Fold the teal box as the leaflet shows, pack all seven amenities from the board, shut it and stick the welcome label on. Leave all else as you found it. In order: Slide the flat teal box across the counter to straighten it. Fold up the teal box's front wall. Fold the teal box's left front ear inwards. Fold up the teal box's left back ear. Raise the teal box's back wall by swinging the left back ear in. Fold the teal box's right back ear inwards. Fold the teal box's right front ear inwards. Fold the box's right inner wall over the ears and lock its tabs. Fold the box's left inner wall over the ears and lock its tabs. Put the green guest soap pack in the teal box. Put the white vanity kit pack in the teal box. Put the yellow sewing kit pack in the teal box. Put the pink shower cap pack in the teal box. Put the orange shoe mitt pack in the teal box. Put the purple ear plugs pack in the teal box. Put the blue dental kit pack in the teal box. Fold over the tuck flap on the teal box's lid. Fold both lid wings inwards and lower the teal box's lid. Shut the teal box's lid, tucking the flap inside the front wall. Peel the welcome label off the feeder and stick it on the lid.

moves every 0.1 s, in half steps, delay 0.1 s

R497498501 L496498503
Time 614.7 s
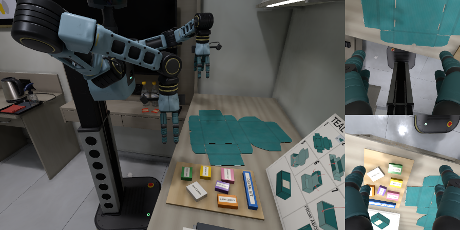C528 R497586387500600500496500600112t519434631i519566631m481566631r481434631e431503360 L535560476500600500504500400111t519566631i519434631m481434631r481566631e501528541

R497494501 L496494503
R497484501e503486499 L496484503e501486498
R498468504e503470499 L497470501e501470498
R498452504e503454499 L497454501e501454498
R496438503e500448500 L496440503e500444496
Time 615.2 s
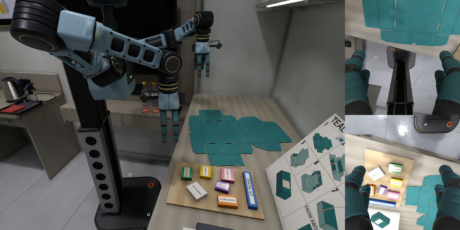C528 R497584387500600500496500600112t519434631i519566631m481566631r481434631e430501360 L535558476500600500504500400111t519566631i519434631m481434631r481566631e501526541

R496434503e497446501 L498432504e500440496
R497440501e500448500 L498440504e499444497
R497446501e503450499 L498446504e501448498
R499450502e504450497 L499450502e501450498
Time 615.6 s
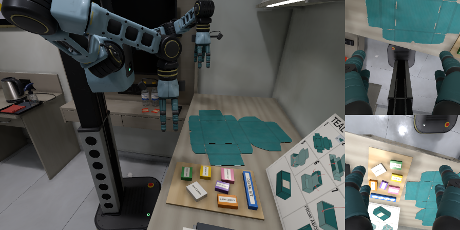C528 R497573387500600500496500600112t519434631i519566631m481566631r481434631e430492361 L534547476500600500504500400111t519566631i519434631m481434631r481566631e501516540

R499446502e503448499 L499446502e501448498
R498446504e503448499 L496448503e501448498
R496446503e503448499 L496448503e500448500
R496448503e503448499 L496448503e500448500
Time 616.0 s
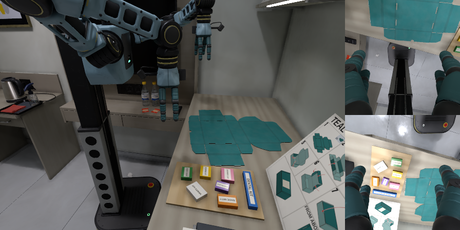C528 R497564387500600500496500600112t519434631i519566631m481566631r481434631e430483361 L535539475500600500504500400111t519566631i519434631m481434631r481566631e501507540

R496448503e503450499 L496448503e501450498
R497454501e505452498 L496452503e500454500
R497464501e508454497 L496464503e502460501
hold
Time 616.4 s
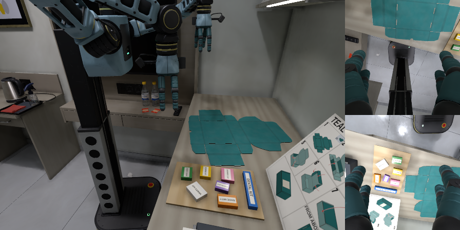C528 R497556387500600500496500600112t519434631i519566631m481566631r481434631e430475361 L535530476500600500504500400111t519566631i519434631m481434631r481566631e501499540

hold
R498496504
hold
hold
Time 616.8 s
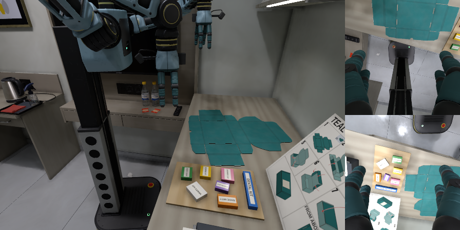C528 R497554387500600500496500600112t519434631i519566631m481566631r481434631e431471360 L535528476500600500504500400111t519566631i519434631m481434631r481566631e501496541

hold
B500499499
B498492494
B495480485
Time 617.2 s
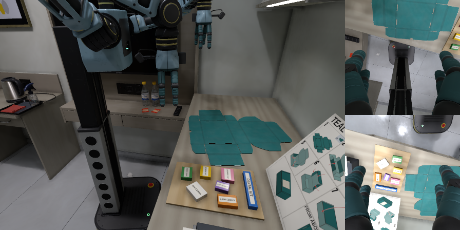C528 R497553387500600500496500600112t519434631i519566631m481566631r481434631e431471360 L534528475500600500504500400111t519566631i519434631m481434631r481566631e501496540

B491466476
B489458470
L494496481 B488455468
B489459470
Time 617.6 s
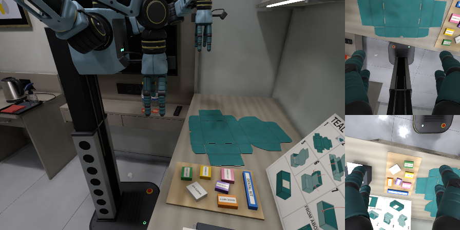C528 R487553368500600500503500600112t519434631i519566631m481566631r481434631e421471348 L531528453500600500497500400111t519566631i519434631m481434631r481566631e502496523

B492469477
B496484488
hold
hold
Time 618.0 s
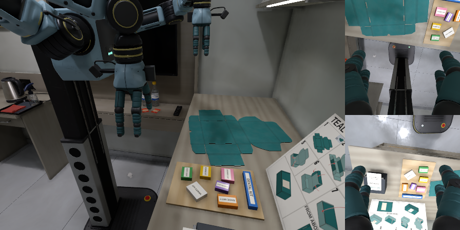C528 R478554351500600501509499600112t519434631i519566631m481566631r481434631e410471335 L527527434500600501492501400111t519566631i519434631m481434631r481566631e502496505

L500500509
hold
hold
hold
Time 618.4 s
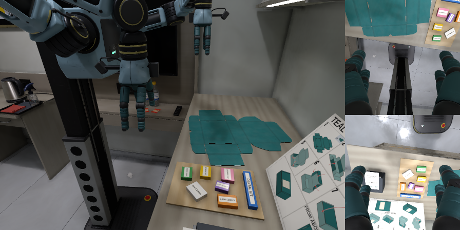C528 R480553354500600500508500600112t519434631i519566631m481566631r481434631e410471335 L528528437500600500492500400111t519566631i519434631m481434631r481566631e502496505

hold
hold
hold
hold
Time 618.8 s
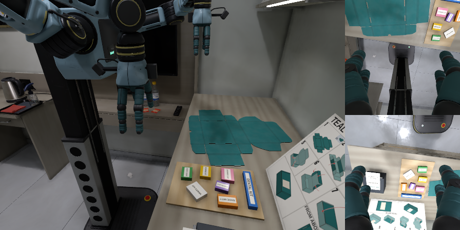C528 R479553353500600500508500600112t519434631i519566631m481566631r481434631e410471335 L527528436500600500492500400111t519566631i519434631m481434631r481566631e502496505

hold
hold
hold
L496504498496502503500
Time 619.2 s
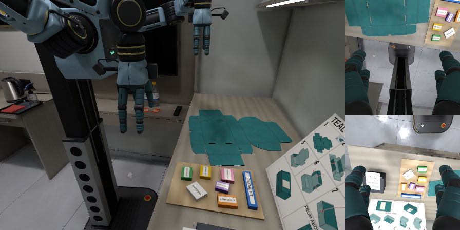C528 R479553353500600500508500600112t519434631i519566631m481566631r481434631e410471335 L527528436500600500492500400111t519566631i519434631m481434631r481566631e502496505

L490514488487506507500
L482528470476512512500
L468538449461518518500
L455544431447524524500e508564520
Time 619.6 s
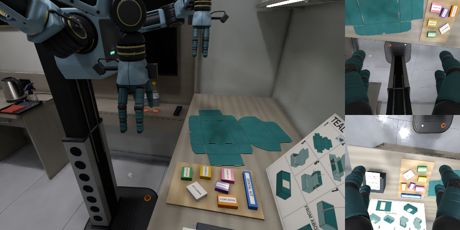C528 R479553353500600500508500600112t519434631i519566631m481566631r481434631e410471335 L526531433495600492488492401111t519566631i519434631m481434631r481566631e503498505

L442542416432526530500e506578523
L434532407419524534500e500594530
L427514403405518539500e493612535
L432488406393508541500e482628538
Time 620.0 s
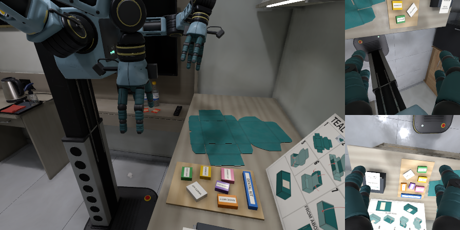C528 R479554353500600500508500600112t519434631i519566631m481566631r481434631e410470335 L516537417475587458479453415111t519566631i519434631m481434631r481566631e504510508

L446462418383494543500e470636545
L472438440378476544500e452646549
L506424471377458546500e434648553
L546424511383438547500e415648555
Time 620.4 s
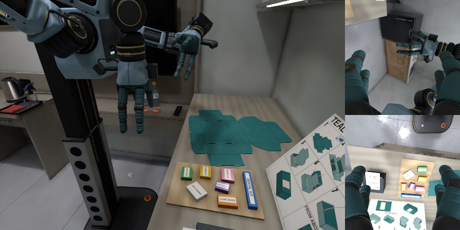C528 R479553353500600500508500600112t519434631i519566631m481566631r481434631e410471335 L507530402462535415499407462111t519566631i519434631m481434631r481566631e500531515

L588442553394418551500e395640558
L621478597410400555500e377630558
L639526636430386560500e361614558
L636582671454378566500
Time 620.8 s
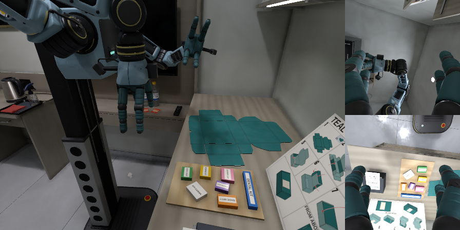C528 R479553353500600500508500600112t519434631i519566631m481566631r481434631e410471335 L523519410506474404529408527111t519566631i519434631m481434631r481566631e485554525

L618634697478378572500e341578554
L582678714498382578500e338556551
L539708723515390584500e342536548
L495724730522398597500e349516543
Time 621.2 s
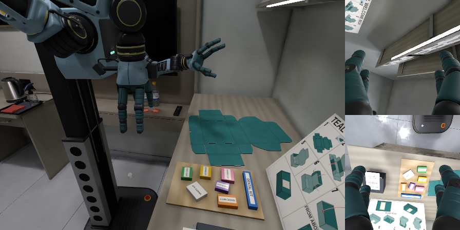C528 R479553353500600500508500600112t519434631i519566631m481566631r481434631e410471335 L544542443575481436532426560111t519566631i519434631m481434631r481566631e460567537

L456722730517410610500e360502535
L429702718498420616500e379492525
L416666686478430611500e403492513
L416624643463438596500e427494502
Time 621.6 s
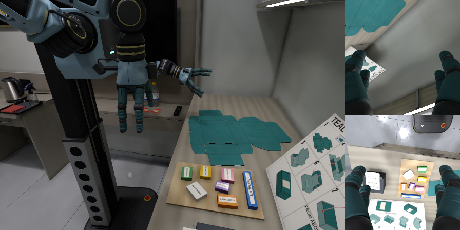C528 R479553353500600500508500600112t519434631i519566631m481566631r481434631e410471335 L539579482590539480540445574111t519566631i519434631m481434631r481566631e436568545

L423586604458448580500e446496495
L432558575459456565500e459496492
L442538555464464551500e470498493
L451526542470470541500e476498494
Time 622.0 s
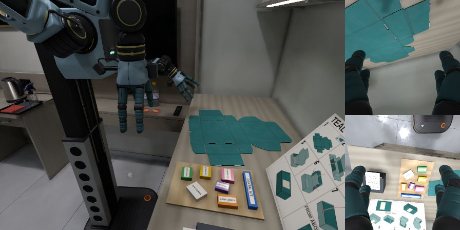C528 R479553353500600500508500600112t519434631i519566631m481566631r481434631e410471335 L526594500568572490533482593111t519566631i519434631m481434631r481566631e424566546

L463516528478478529500
L473510517485486519500
hold
L493502505
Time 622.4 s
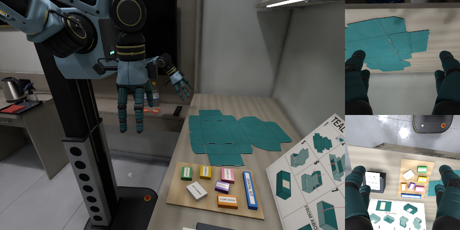C528 R479553353500600500508500600112t519434631i519566631m481566631r481434631e410471335 L519597505557581487523499597111t519566631i519434631m481434631r481566631e421566545

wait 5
L497498501
hold
hold
hold
hold
R495502504502502501500
R489506512509504505500
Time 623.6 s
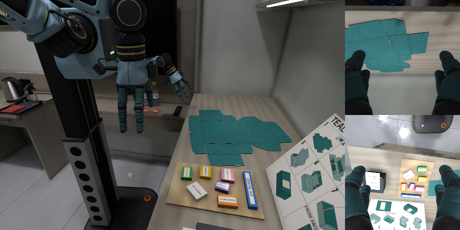C528 R479553353500600500508500600112t519434631i519566631m481566631r481434631e410471335 L519597505556582487522500597111t519566631i519434631m481434631r481566631e420565545

R481512524516506508500
R473518538527510514500
R465522549535516519500e503514490
R459522565544522523500e504516488
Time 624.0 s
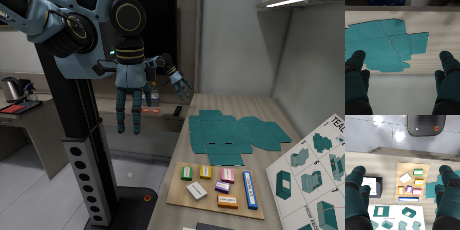C528 R477555357496600508512493599112t519434631i519566631m481566631r481434631e410472334 L519597505556582487522500597111t519566631i519434631m481434631r481566631e420565545

R455518578553526528500e505520487
R453510590563530531500e504526484
R456500601574536536500e504532479
R462486607581542540500e507536479
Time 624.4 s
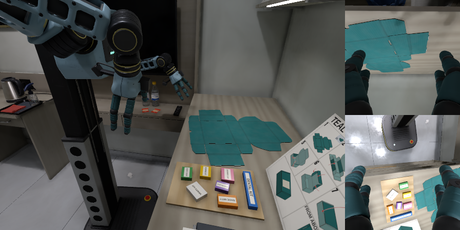C528 R469559370485592537528468590112t519434631i519566631m481566631r481434631e411475332 L519597505556582487522500597111t519566631i519434631m481434631r481566631e420565545

R473472608587548545500e509542475
R488456604592554548500e506544476
R508444592595560552500e506550476
R529436574597566555500e509552478
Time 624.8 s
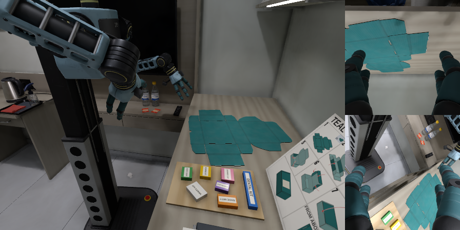C528 R464554389482558579560442556112t519434631i519566631m481566631r481434631e412481328 L519597505556582487522500597111t519566631i519434631m481434631r481566631e420565545

R552436547599574561500
R574448518598582567500
R591472486597588573500
R597506456592592579500
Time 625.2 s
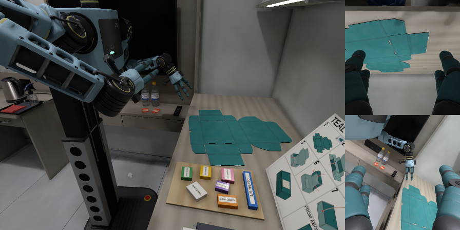C528 R472542399510503599589454492112t519434631i519566631m481566631r481434631e413490325 L519597505556582487522500597111t519566631i519434631m481434631r481566631e420565545

R594552427585598587500e510562485
R578602407578600597500e508564489
R549654397571602607500e507562490
R504706401560598615500e514564491
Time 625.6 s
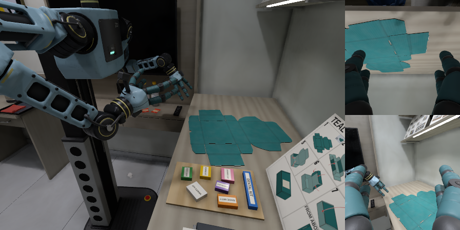C528 R490547388566476571575517436112t519434631i519566631m481566631r481434631e415500322 L519597505556582487522500597111t519566631i519434631m481434631r481566631e420565545

R448756475531568622500
R407732639481486587500
R384650791437396517500
R375558856413340438500e564656533
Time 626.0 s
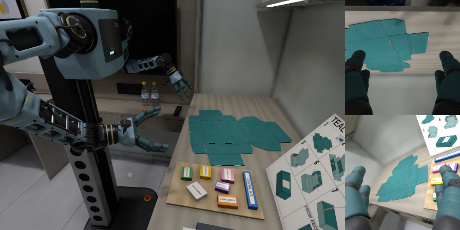C528 R487586382591517537519563425112t519434631i519566631m481566631r481434631e420515321 L519597505556582487522500597111t519566631i519434631m481434631r481566631e420565545

R373514829405330380500e552652552
R391512768404350346500e535648568
R436524708406380327500
R495532660405410319500
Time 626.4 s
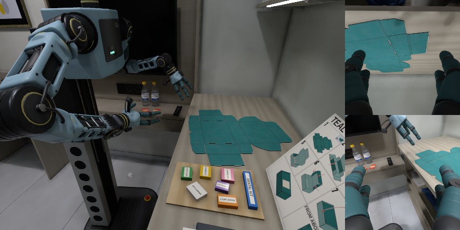C528 R466594440539520590592495461112t519434631i519566631m481566631r481434631e429542328 L519597505556582487522500598111t519566631i519434631m481434631r481566631e420565545

R560530619403438323500 L497498501
R618518580399466334500
R662504535394492350500e484588616
R687486487390516370500e471576620
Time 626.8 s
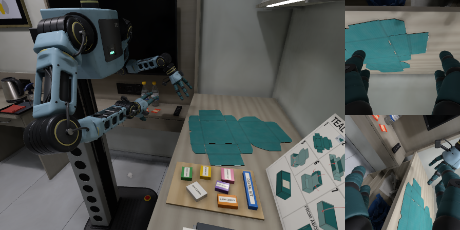C528 R470600464529539587541413526112t519434631i519566631m481566631r481434631e429563345 L519597505556582487522500598111t519566631i519434631m481434631r481566631e420565545

R687474440387534396500e459564621
R669468397387546423500e455552621
R636468366391554450500e454540618
R593474357399556477500e456530615
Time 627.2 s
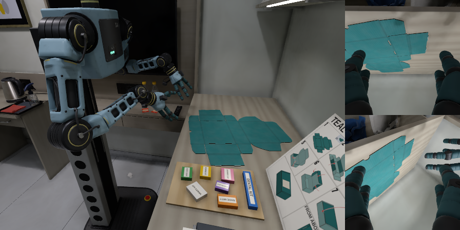C528 R502597457568553551493436576112t519434631i519566631m481566631r481434631e425574364 L519597505556582487522500598111t519566631i519434631m481434631r481566631e420565545

R545484370416552501500e460520608
R503496400437542521500e466510600
R473506434457528534500e471504586
R457512466472518540500e477500574
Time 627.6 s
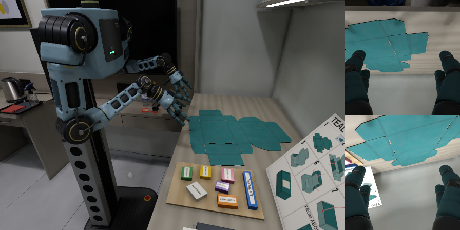C528 R513594435579562501514482597112t519434631i519566631m481566631r481434631e419578381 L519597505556582487522500598111t519566631i519434631m481434631r481566631e420565545

R451512486484508539500e484500561
R455510499491504534500e490498549
R462506503497500528500e492498537
R476504503499500520500
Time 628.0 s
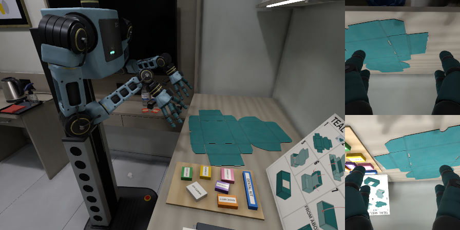C528 R506597431563577488522497598112t519434631i519566631m481566631r481434631e415578392 L519597505556582487522500598111t519566631i519434631m481434631r481566631e420565545

R487502500
hold
hold
hold
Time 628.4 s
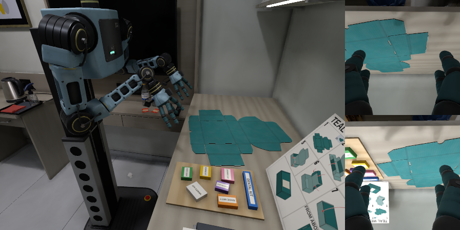C528 R503598432556582488522500598112t519434631i519566631m481566631r481434631e415578395 L519597505556582487522500597111t519566631i519434631m481434631r481566631e420565545

hold
hold
R497498496
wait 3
R540508487501496498500t500503500i500496500m500496500r500504500 L533508497499498502500t500497500i500504500m500504500r500496500
R583518476502492496500t500512500i500488500m500488500r500512500 L569518498496494503500t500488500i500512500m500512500r500488500
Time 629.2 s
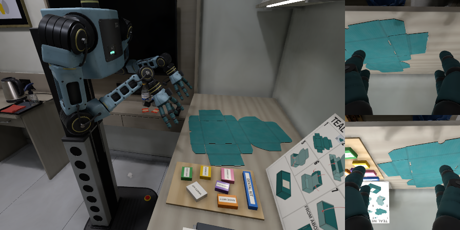C528 R503597432556582488522500598112t519434631i519566631m481566631r481434631e415578395 L519597505556582487522500597111t519566631i519434631m481434631r481566631e420565545

R620526465505490496500t500512500i500488500m500488500r500512500 L598526497495492504500t500488500i500512500m500512500r500488500
R630528462507490495500t500511500i500489500m500489500r500511500 L608528496494492503500t500489500i500511500m500511500r500489500e593528465
R630528462507488495500t500511500i500489500m500489500r500511500 L607528495495492502500t500489500i500511500m500511500r500489500
R626526462506488492500t500510500i500489500m500489500r500511500 L604526496495492502500t500490500i500511500m500511500r500489500
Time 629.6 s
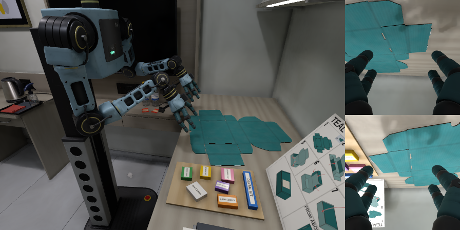C528 R522602427558581492517497599089t519448631i519553631m481553631r481447631e425579394 L535602505555583487518503598089t519552631i519447631m481447631r481553631e433569542

R624524461506488492500t500505501i500491501m500491501r500509501 L601524496495492502500t500495501i500509501m500509501r500491501
R626524462506488492500t500503500i500498500m500498500r500502500 L601524496495492502500t500497500i500502500m500502500r500498500
R626526462505488494500t500504500i500494500m500494500r500506500 L604526496495492502500t500496500i500506500m500506500r500494500
R628526463505488494500t500515499i500479498m500479498r500521498 L606526497495492502500t500485499i500521498m500521498r500479498
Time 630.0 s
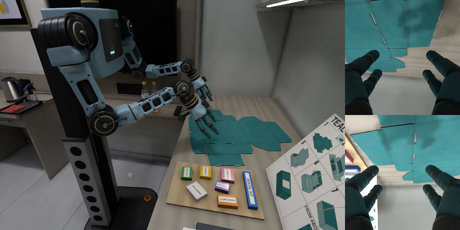C528 R543607421561579499510494599073t519456632i519544632m481544632r481456632e439578391 L553607504554583487513507599072t519545632i519456632m481456632r481544632e449571535

R626526462505488494500t500503500i500495500m500495500r500505500 L604526496495492502500t500497500i500505500m500505500r500495500
R623526463505488494500t500497499i500504499m500504499r500496499 L601526496496492500500t500503499i500496499m500496499r500504499
R612530466505490494500 L592532496496494500500
R596538471505492494500 L581540497496494500500
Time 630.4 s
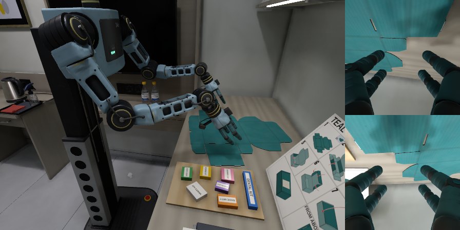C528 R565612415563578505503491600062t519460631i519538631m481538631r481462631e455572388 L571612504553584487509510599062t519540631i519462631m481462631r481538631e465569528

R570552478i500503500m500503500r500497500 L557554498i500497500m500497500r500503500
R545562487 L537562499
R523562494501498498500 L519562499
R510552498 L509552500
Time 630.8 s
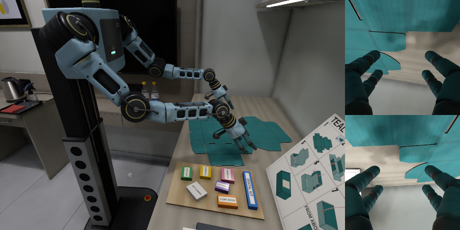C528 R578621412564576508500489599069t519457631i519543631m481543631r481457631e468564389 L581622503553584486507512599069t519543631i519457631m481457631r481543631e476564521

R501540498 L503540499
R498528499 L500528500
L496516498
R496506498 L496506498
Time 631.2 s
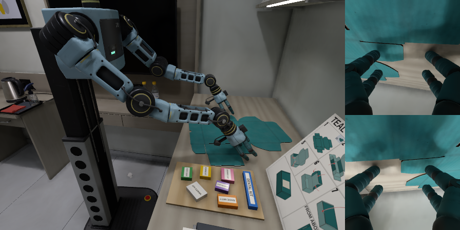C528 R579628412565576509499489599070t519457631i519543631m481543631r481457631e472561391 L583628503553584486507512599069t518543630i519457631m481457631r481543631e479562518

Rt500500501 Lt500500501
hold
R498502499 Lt501500501
Rt501499500
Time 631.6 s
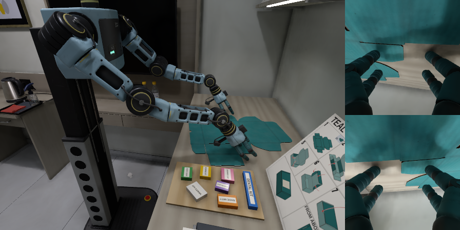C528 R578628411565576509499490599069t518458631i519543631m481543631r481457631e473560392 L582628503553584487507511599069t518543631i519457631m481457631r481543631e480562518

R496502500 L496504500499500502500
R488502501502500501500 L488502501497500505500
R479500501504502502500t501499500 L482502500
R472500501503502504500 L477502501497500505500
R468500501503504504500 L475502500497502505500
